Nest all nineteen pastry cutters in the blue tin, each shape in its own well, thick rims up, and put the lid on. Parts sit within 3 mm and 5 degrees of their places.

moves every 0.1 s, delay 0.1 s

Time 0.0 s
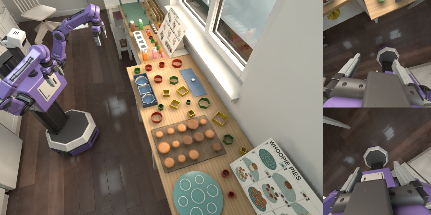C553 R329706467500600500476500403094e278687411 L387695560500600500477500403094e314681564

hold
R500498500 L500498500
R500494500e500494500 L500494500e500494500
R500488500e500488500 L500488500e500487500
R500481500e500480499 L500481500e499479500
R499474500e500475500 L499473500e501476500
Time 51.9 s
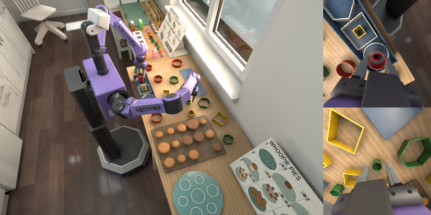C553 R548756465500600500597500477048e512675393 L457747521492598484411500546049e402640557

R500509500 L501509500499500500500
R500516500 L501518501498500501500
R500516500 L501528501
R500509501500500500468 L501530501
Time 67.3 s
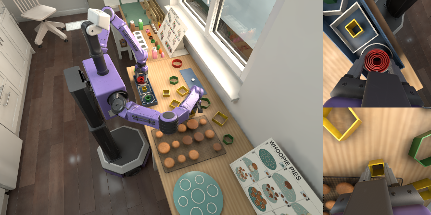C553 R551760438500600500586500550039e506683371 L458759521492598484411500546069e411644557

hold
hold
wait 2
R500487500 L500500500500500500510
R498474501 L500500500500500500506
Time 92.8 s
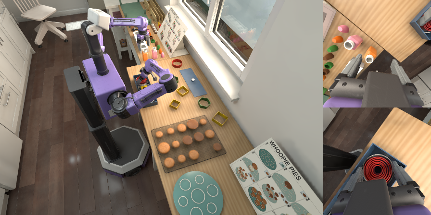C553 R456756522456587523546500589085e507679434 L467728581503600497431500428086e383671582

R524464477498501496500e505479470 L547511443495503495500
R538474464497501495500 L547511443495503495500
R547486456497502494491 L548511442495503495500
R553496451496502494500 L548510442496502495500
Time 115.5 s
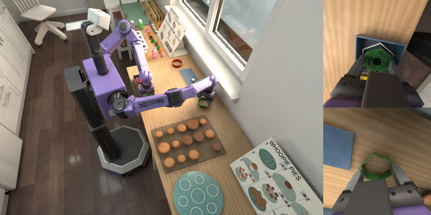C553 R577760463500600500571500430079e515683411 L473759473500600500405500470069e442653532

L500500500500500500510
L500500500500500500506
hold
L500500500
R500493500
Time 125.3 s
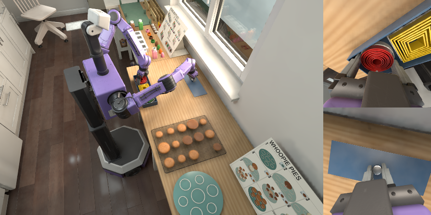C553 R563760522527594522564500423027e506686440 L457759521480598510454500411088e421648556

hold
hold
hold
R500487500 L499500500500500500510
R498475500
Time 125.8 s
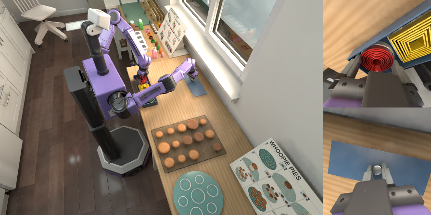C553 R563759522527594522564500423027e506686440 L457759521480598510454500411088e421648556

R490459497
R477453494e499462481 L500498499
R460460489e497454473 L500489499
R446474485e494453471 L500478501500500499500
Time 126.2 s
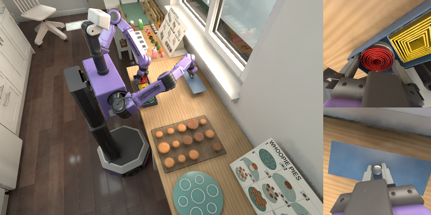C553 R557746520527594523564500423027e505674435 L457758521480598510454500411094e421648556

R436488483e490455473 L502466510499500498500
R432495481e487458477 L504461523498500496500
R430498482e484462482 L508467539497500494500
R430500482e481465486 L510478552497500493500
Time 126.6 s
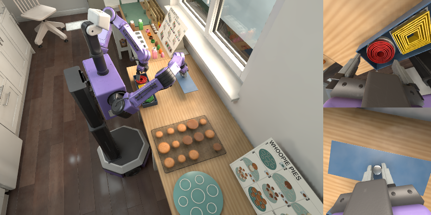C553 R536742515528593523564500423027e501660427 L459746527484598508454500411094e409646560

R430501482e478467490 L512488560496500492500
R431501482e475468493 L513492563496500492500
R431500481e473470496 L513493562496500492500
R431500481e471471498 L512494557497500492500
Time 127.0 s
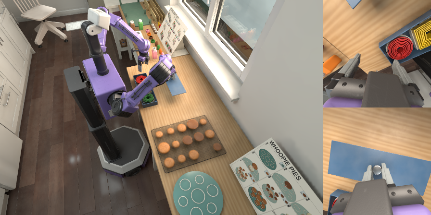C553 R514743509527593523564500423027e493649424 L463743547493600503454499411094e395653571

R431500481e469473499 L510496547498499493500
R431500481e468475501 L507497535499499495500
R431500481e466477503 L504499520
R431500481e465479503 L502499509500500499500
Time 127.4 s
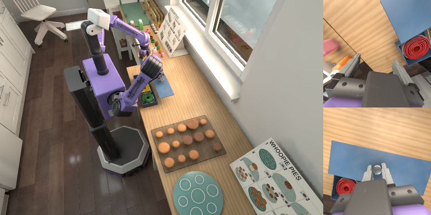C553 R491742503527593523564500423027e483640424 L466741560500600500454500411094e388658575

R433500482e464481504
R437501483e465484504
R450503487e471489506
R464507490e479493507
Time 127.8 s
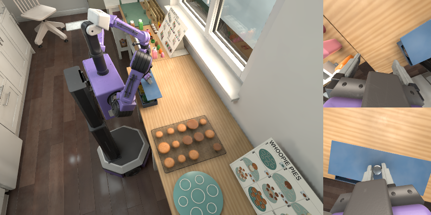C553 R471743498527594522564500423027e471634426 L466741560500600500454500411094e388658575

R480507494e489497506
L501500500
hold
hold
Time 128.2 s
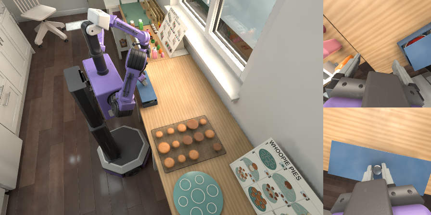C553 R466745497527594522564500423027e468634427 L466741561500600500454500411094e388658575

hold
R500506500
R500514500
R500518500e497505515
R499516500e501506513
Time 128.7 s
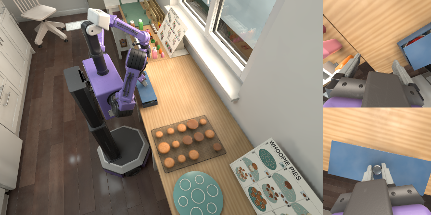C553 R466747497527594522564500423027e467634430 L466741561500600500454500411094e388658575

R499510500e503505508
Re502503504
hold
hold
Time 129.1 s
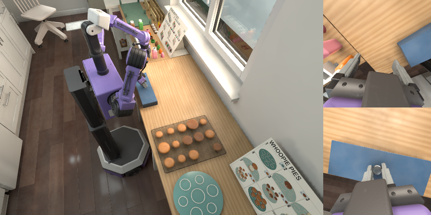C553 R466751497527594522564500423027e468636432 L466741561500600500454500411094e388658575

hold
hold
R500500500500500500515
hold
hold
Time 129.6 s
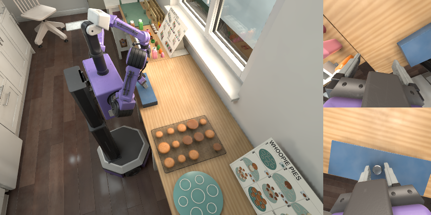C553 R466751497527594522564500423042e468636432 L466741561500600500454500411094e388658575

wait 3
R500498499500500500518
R500489499
R501477499
R506461496e514494465
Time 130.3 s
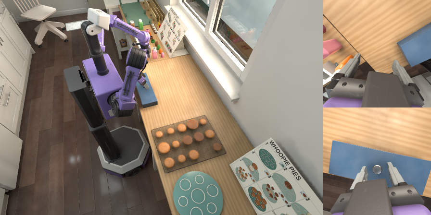C553 R466748497527594522564500423060e469635430 L466741561500600500454500411094e388658575

R515452492e520494453
R528452484e525498444
R540459478e526502442
R548469473e526507443
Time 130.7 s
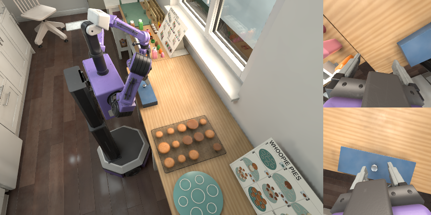C553 R473733493527594523564500424060e476634413 L466741561500600500454500411094e388659575

R549477472e523510447
R542485476e518511458
R531490482
R519494490
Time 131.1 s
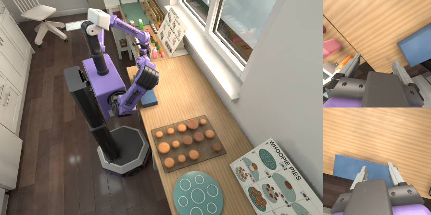C553 R487727484526594523564501424060e482637398 L466741560500600500454500411094e388658575

hold
R503499499
hold
hold
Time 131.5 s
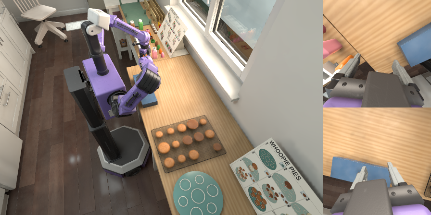C553 R489726483527594522564500423060e483638396 L466741561500600500454500411094e388658575

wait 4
R500501500
hold
hold
R500500500
hold
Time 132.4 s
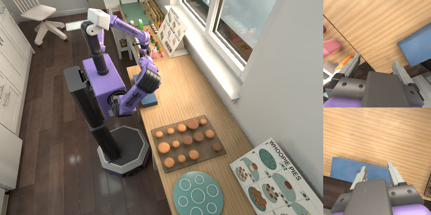C553 R489726483527594522564500423060e483638396 L466741561500600500454500411094e388658575

hold
hold
hold
hold
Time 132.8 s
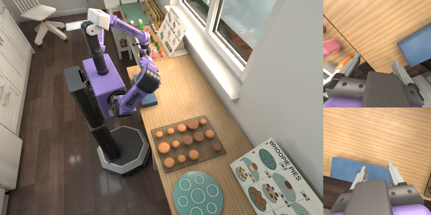C553 R489726483527594522564500423060e483638396 L466741561500600500454500411094e388658575

hold
hold
hold
hold
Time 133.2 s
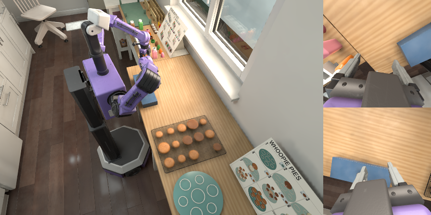C553 R489726483527594522564500423060e483638396 L466741561500600500454500411094e388658575

done
